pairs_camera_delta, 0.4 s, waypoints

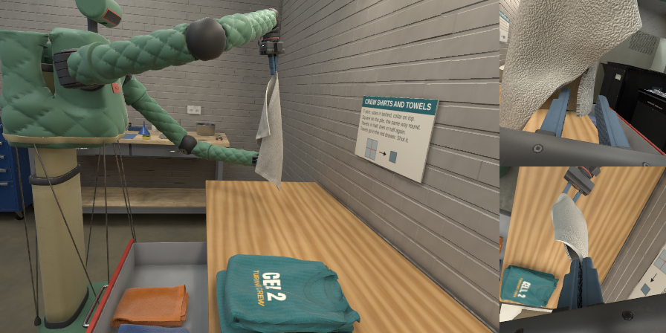R 106 -412 1308, 10 96 26, 73 -25 64, 2. L 58 -20 1438, -11 5 -99, -99 -9 10, 32. Base. Camera 1387, 7 -97 -24

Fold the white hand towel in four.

R: position x=+0 y=+0 z=+1 rotation rx=+0.0 ry=-0.2 rz=-0.1 grip=-2 | L: position x=+0 y=-1 z=-7 rotation rx=+0.7 ry=+0.0 rz=-0.2 | base forward=+0 left=+0 turn_left=+0.0
